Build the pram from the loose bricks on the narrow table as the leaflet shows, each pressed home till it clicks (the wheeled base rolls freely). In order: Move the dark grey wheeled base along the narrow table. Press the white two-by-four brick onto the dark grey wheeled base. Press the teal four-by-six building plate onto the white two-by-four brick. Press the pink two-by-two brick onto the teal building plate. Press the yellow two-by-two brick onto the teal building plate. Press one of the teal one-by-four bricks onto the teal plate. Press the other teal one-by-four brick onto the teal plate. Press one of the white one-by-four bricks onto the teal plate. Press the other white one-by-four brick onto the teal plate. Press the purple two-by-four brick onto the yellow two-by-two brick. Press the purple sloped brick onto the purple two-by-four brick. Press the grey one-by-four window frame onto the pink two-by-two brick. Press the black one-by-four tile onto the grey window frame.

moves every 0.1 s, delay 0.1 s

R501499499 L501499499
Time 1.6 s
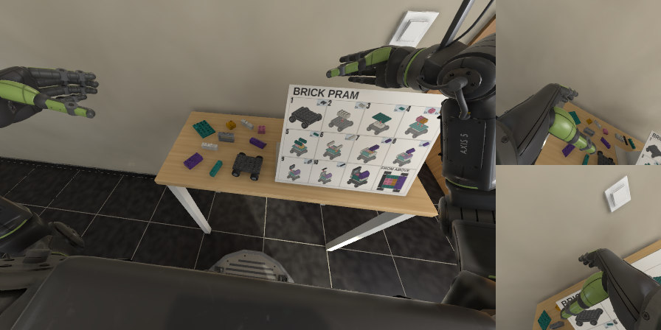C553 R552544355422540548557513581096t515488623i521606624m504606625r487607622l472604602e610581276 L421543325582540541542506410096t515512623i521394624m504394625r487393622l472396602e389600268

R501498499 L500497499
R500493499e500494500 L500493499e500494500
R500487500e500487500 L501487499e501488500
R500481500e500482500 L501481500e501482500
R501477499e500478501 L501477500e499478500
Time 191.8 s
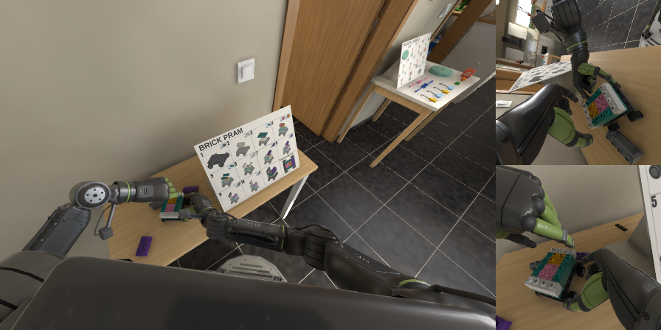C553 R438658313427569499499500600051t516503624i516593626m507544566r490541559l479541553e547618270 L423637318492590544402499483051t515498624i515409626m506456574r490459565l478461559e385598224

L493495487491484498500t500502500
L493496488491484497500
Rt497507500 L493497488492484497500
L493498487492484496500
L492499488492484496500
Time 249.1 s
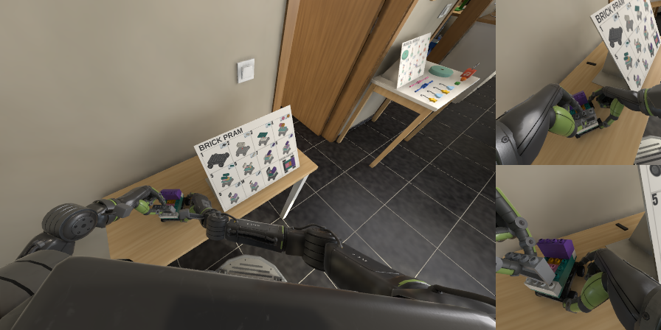C553 R437658313427568499499500600052t517502624i516594625m506544573r490540565l479540558e547618271 L425632305534594500501499400003t515466624i517442625m507455562r490457556l478458551e390594208

hold
hold
L499503500500498499500t503483494
L498506500500496499500
L499508500500497500500
L500508501
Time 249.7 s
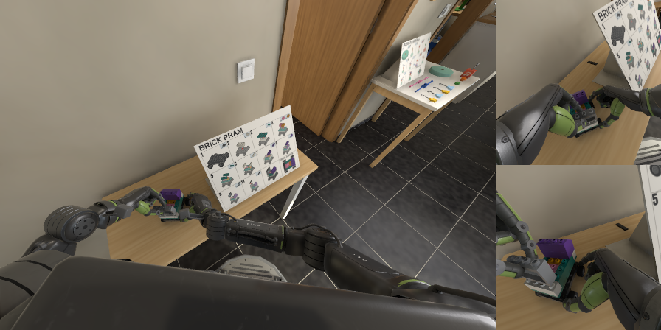C553 R437658313427568499499500600052t517502624i516594625m506544573r490540565l479540558e547618271 L425634305535594501505499400003t516466624i517442625m507455562r490457556l478458551e392596206

L501506501
hold
hold
L501500498t503481493i503520492
L501500496t504472488i505528486
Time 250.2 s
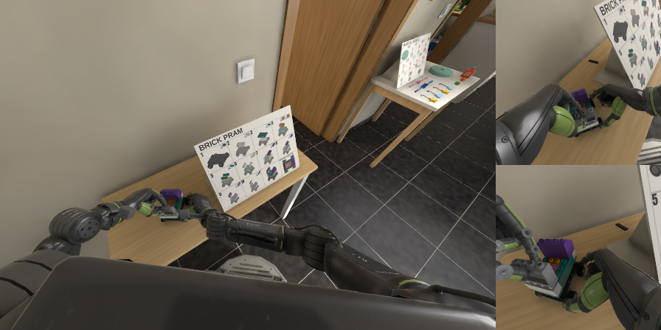C553 R437658313427568499499500600052t517502624i516594625m506544573r490540565l479540558e547618271 L425636305535594501505499400003t516466624i517441626m507455562r490457556l478458551e392596206

L501500495t504471487i505530485
L501500496
L500500497500499500500
L499500499
Ri499497501 L500500502
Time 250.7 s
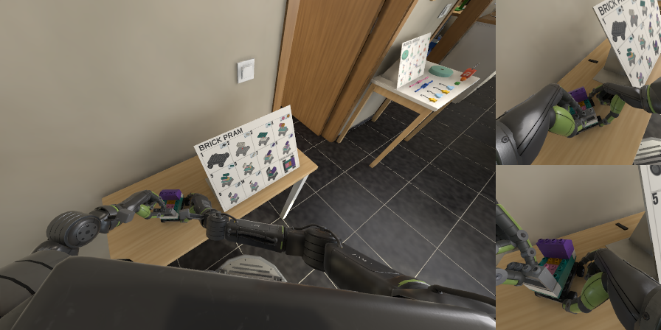C553 R437658312427568499499500600055t517500624i516595625m506544573r490540565l479540558e547618270 L424636303535594502506500400002t516466624i516442625m507455562r490457556l478458551e394595204

Rt497506501i500495501m500500499r500500499 L500500505
Rt496508501i500492501m500500498r500501498l500500499 L500500506
Rt496511501i500490501m500500497r500500497l500500498 L500499506
Rm500500497r500500497l500500498 L502499505
Rm500500497r500500497l500500498 L503499503
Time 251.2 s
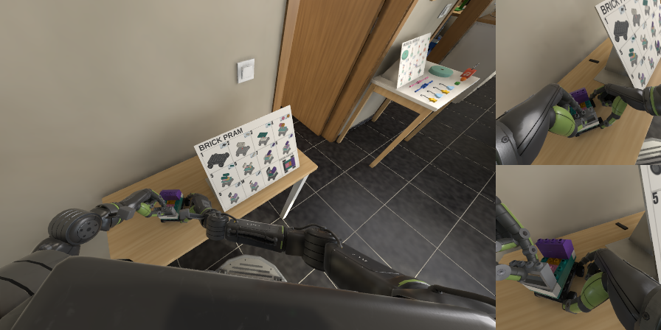C553 R437658313427568499499500600054t517500624i516594625m506544570r490540563l479540557e547618271 L424636305535594501506499400002t517465624i516441625m507455562r490457556l478458551e392596207

Rl500501498 L503499499
Rr499501499 L502499497
L502499495
L502499495
hold
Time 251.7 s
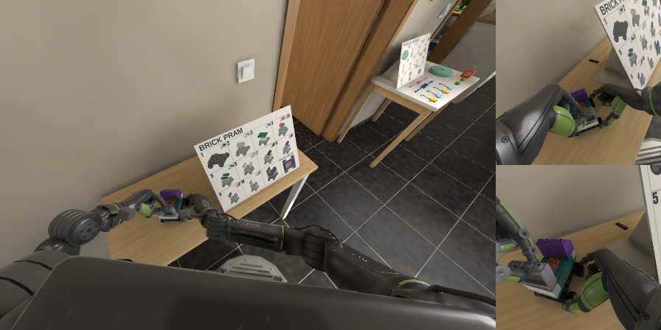C553 R437658312427568499499501600054t517500624i516594626m506544568r490541561l478541555e547618270 L425636303535594501506499400002t517465624i516441625m507455562r490457556l478458551e394595204

L500500500
L500500503t502472488
L500501504
L500502503
Rt495511500 L500504502
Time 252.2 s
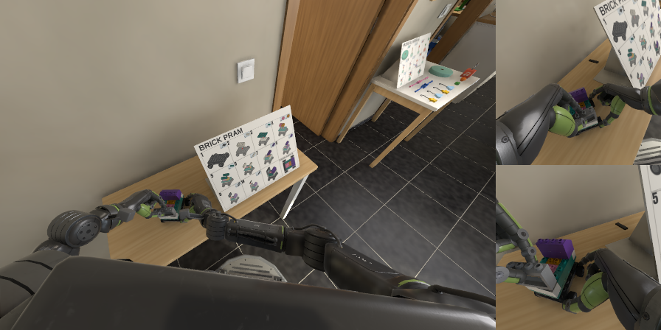C553 R437658313427568499499500600054t517500624i516594626m506544568r490541561l478541555e547618271 L425636304535594502506499400002t517465624i516441625m507455562r490457556l478458551e393596205

L500507501
L500510501
L500511500t500472488i506530485
L501506501
Rt495511501m500500499r500501499 L501502501
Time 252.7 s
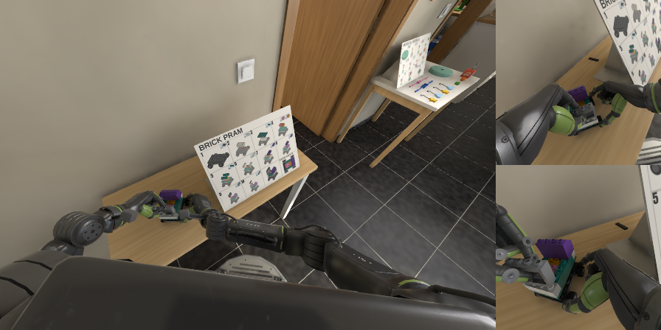C553 R437658312427568499499500600054t517500624i516594626m506544568r490541561l478541555e547618270 L424639304535594501506499400000t517459622i517449623m507455562r490457556l478458551e394597205

hold
Ri500492501
Rl500500499
hold
Rt494511500l501500500
L500498501t499479491i504521489
Rm500500501r500500501 L501495500t499482492i504518491
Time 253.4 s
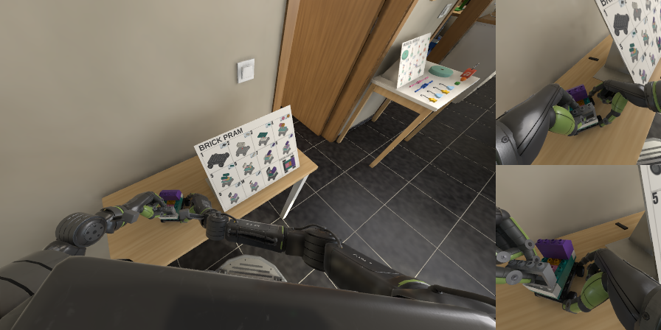C553 R437658312427568499499501600054t517500624i516594626m506544567r490542560l479541554e547618270 L424640304535594501506499400000t517459622i517448623m507455562r490457556l478458551e394597205

L501492500t499485494i503516493
L501491500t499486494i503515493
L501492501t499488495i503514494
L501495501
Lt499489496i502513494
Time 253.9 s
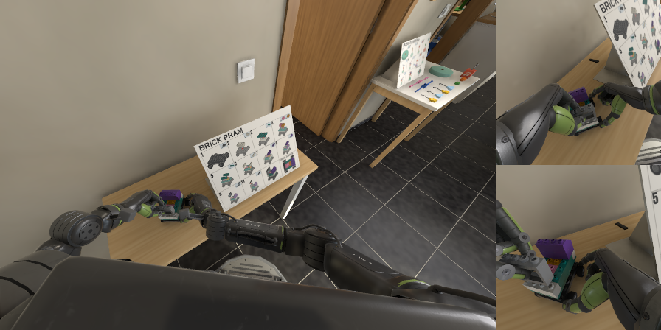C553 R437658312427568499499501600054t516500624i516594626m506544568r490542560l479541554e547618270 L424636304535594501506499400000t517460622i519448624m507455562r490457556l478458551e393596205

Ri501491501 Li499512495
Rm500500499r500500499 L501499500
L499498499t502488496
Ri500492501 L492495492500496501500
L483495484501491502500
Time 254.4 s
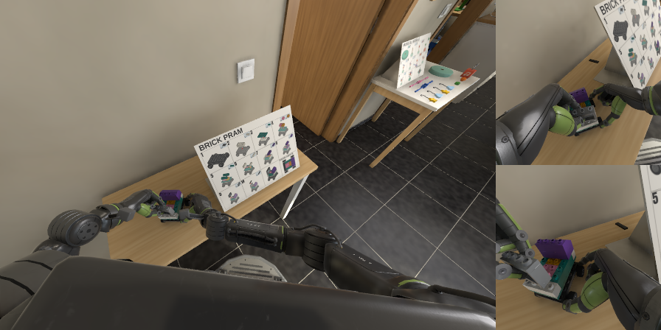C553 R437658312427568499499501600054t517500624i517594626m506544567r490542560l479541554e547618270 L424635304535594502506500400000t514460623i518448624m507455562r490457556l478458551e394595203

L476508478501488503500t503488496e536502465
L474524476501487503500e545507466
L476537479501487503500
L480542483501490503500
L487538489501494502500
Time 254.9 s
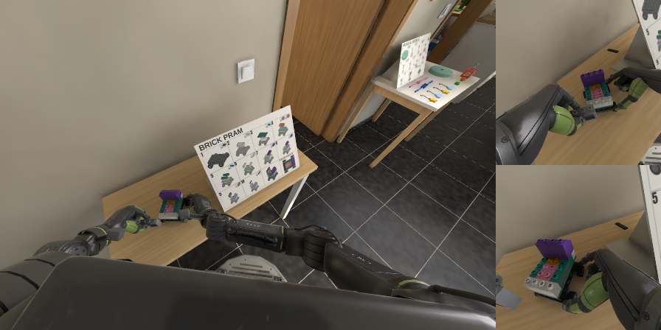C553 R437658313427568499499501600054t516500624i517594626m506544567r490542560l479541554e547618271 L411647292529595511528502404000t515460623i518448624m507455562r490457556l478458551e412596188

L493529494500496501500
L498516498
hold
hold
Lt504488495i501511495
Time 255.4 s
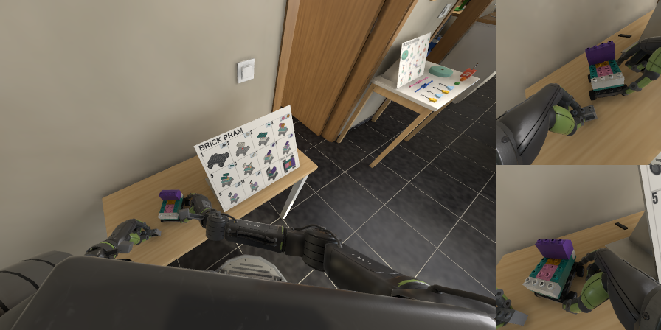C553 R437658312427568499499501600054t516500624i517594626m506544567r490542560l479541554e547618270 L408657289527595513533503406000t515460623i518448624m507455562r490457556l478458551e416597187

hold
hold
hold
L501499502
hold
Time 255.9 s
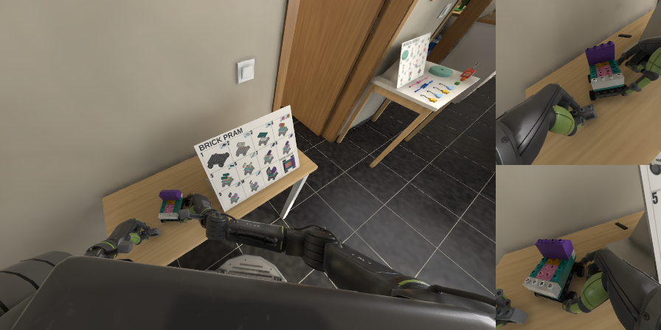C553 R437658313427568499499501600054t516500624i517594626m506544567r490542560l479541554e547618270 L408657289527596513533503406000t515460623i517448624m507455562r490457556l478458551e416598188

hold
hold
L500501501
L500503501
L501504500
L501505500
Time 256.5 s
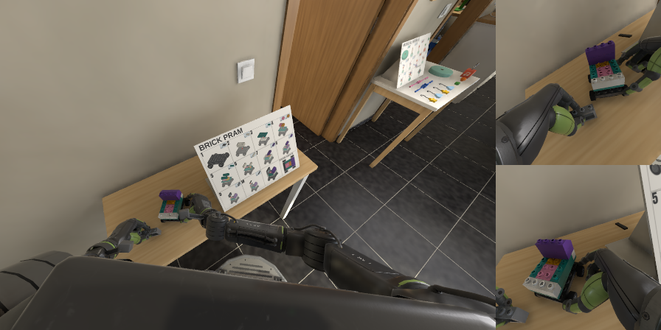C553 R437658313427568499499501600054t516500624i517594626m506544567r490542560l479541554e547618270 L408658290527596513533503406000t515460623i517448624m507455562r490457556l478458551e416598188

L501506500
L501505501
L500505501
L500505501500499501500
R501500501500500500500 L501499501500500500500t504487495i502509496
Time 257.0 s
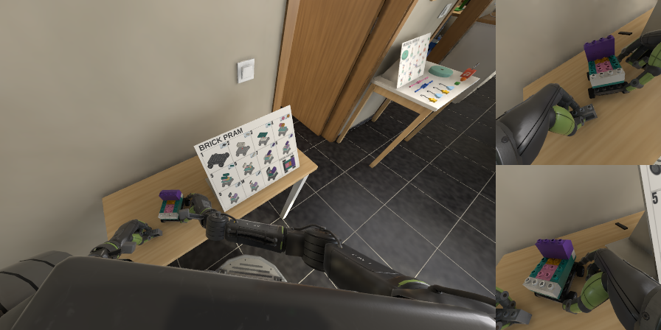C553 R437658313427568499499500600054t516500624i517594626m506544567r490542560l479541554e547618271 L407661290527595513533504406000t516461623i517449623m507455562r490457556l478458551e416599188

hold
hold
Rt498509500
hold
hold
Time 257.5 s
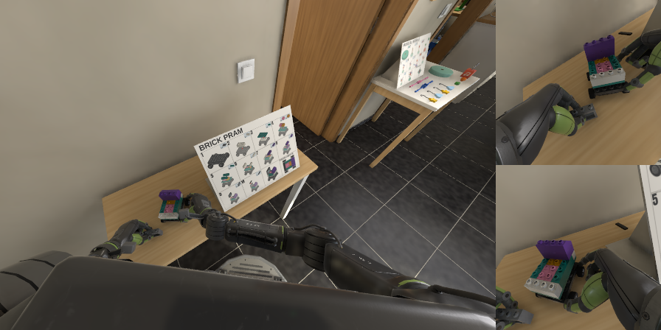C553 R437658312426568499499501600052t515502624i517593626m506544567r490542560l479541554e547618270 L408661290527595513533503406000t517460622i518448624m507455562r490457556l478458551e416598188

hold
R502502501501500499500m500500499r500500499l500500499 L501498500t502491497i501508497
Lt501498499i500502499
R502502501500500499500t497507500i499494500m500501499 L501498500t500501500i500499500
Rt497506501i499495500 Lt500503500i500497500
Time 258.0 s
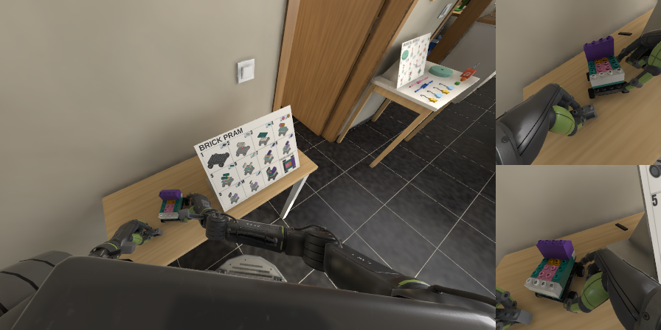C553 R437658312427568499499500600051t515503624i517593626m506544566r490542559l479541553e547618270 L408660289527595513533503406000t517461623i518447624m507455562r490457556l478458551e416598188

Rt498505501i499496500 L500499501t500505500i499494500m500500501
Ri499497500m500499501r500500501l500500501 Lt500520501i499478501m500500502r500503503l500501501
Rt499505500m500499502r500500502l500500502 Lt499519501i498479501m500501507r500502506l501502505
Rt499507500i499495500r500500501 Lt499515501r500501505l500502504
Rt499508500i499494501l501500500 Lm500500506r500500503l501502506
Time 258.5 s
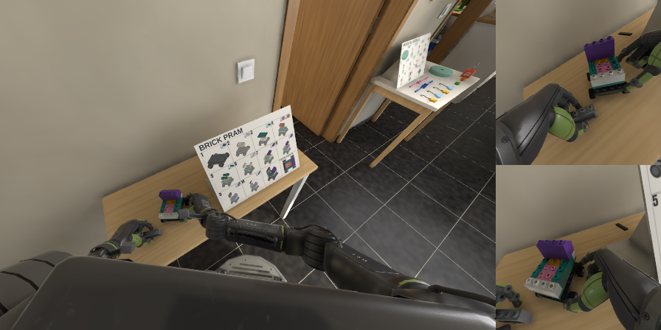C553 R437658312427568499499500600051t515502624i516593625m506544567r490542560l478541555e547618271 L408660289527595513533503406023t516479624i516426625m507456567r490460560l478460554e416598188

Rt499506501i499495501m500500499r500500499 Li499498501m500500505r500500502
Rt498504501i499496501 Lm500500504r500500502l501500504
Ri499497500m500500501r500500501 L501498500t500503500i500497500r500500502l500500502
Rt499508500i499493500m500500501r500500501 L501491500m500500503r500500502
Rt499509500 L501483501t500505500i500495500r500500502
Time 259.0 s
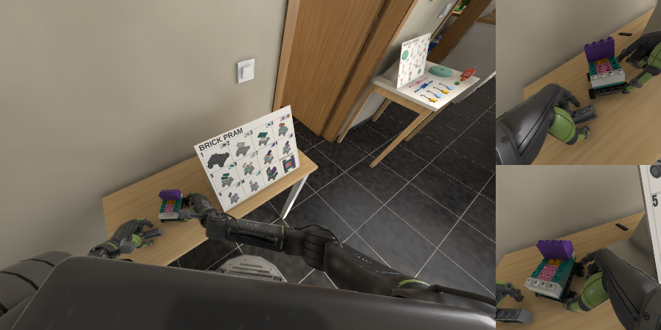C553 R437658313427568499499500600051t516502625i516593626m506544568r490541560l479541554e547618271 L408659289527595513533503406031t515485624i515422625m507456573r490460564l478461559e416598188

L501477501t500505500i500496500m500500501r500500502
L501474500i500497500
Rr500500499 L501473500m500500499e505501498
Rm500500499 L501474501e507504500
Rt499507500i499494501m500501498r500500498l500500499 L501483501e503502500
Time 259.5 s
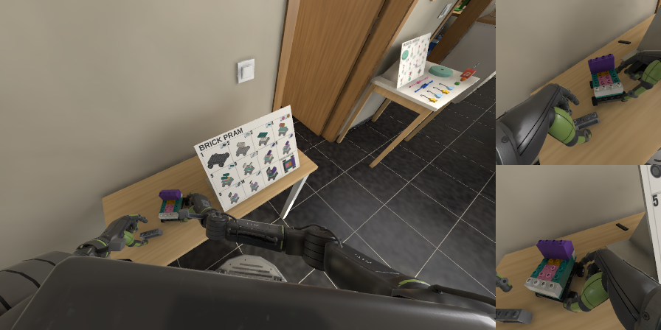C553 R437658313427568499499500600051t516503624i516593625m506544568r490541560l479541554e547618271 L408646289527595513533504406038t515490624i515417625m507456574r490460566l478461559e417596186

Rt499506500i499495501
Rt498504500i499496500m500501500r499500500
Ri499496500m500499501l500500501
Rt498506500i499495500r500500501
Rt498505501i499496501 Le514512504
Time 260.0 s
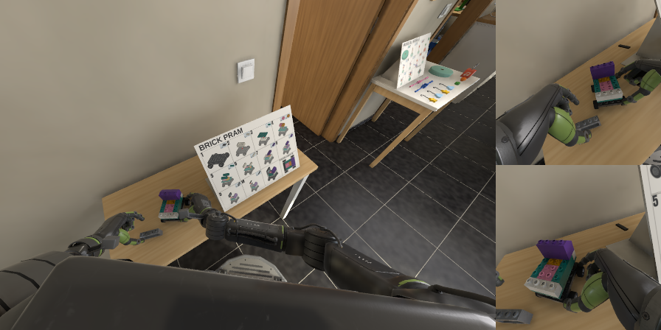C553 R437658313427568499499500600051t516502624i516593625m506544567r490541560l478541554e547618271 L408644289527595513533503406038t515490624i515417625m507456574r490460566l478461559e417596186

Rt498504500i499497500m500500501r500500501 L500499501e529524509
Rt499503500i500498500m500500502r500500501l501499501 L500499501500500501500e534528514
Rt499506500i500495500 Le534527517
Ri499495501m500501500 Le534526520
Rt498505501i499496501m500500499 Le530523521
